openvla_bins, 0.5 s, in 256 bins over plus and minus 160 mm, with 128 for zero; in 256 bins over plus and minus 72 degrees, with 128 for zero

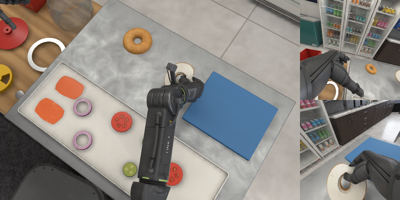R 119 -67 888, -8 -42 90, 98 16 16, 5, tips 12 26 104, 13 50 105, 5 37 56, -8 34 50, -18 34 45. L -356 -241 786, 76 41 50, -19 88 -43, 81, tips 13 10 103, 18 -89 104, 3 -89 105, -11 -90 102, -24 -88 86. Base. Camera 1765, -1 -35 -94

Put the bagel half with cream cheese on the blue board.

132 129 123 128 125 129 6 128 128 128 128 129 129 128 128 131 128 128 130 128 128 130 128 128 128 128 128 128 255 128 128 128 128 128 128 128 128 128 128 128 128 128 128 128 128 128 128
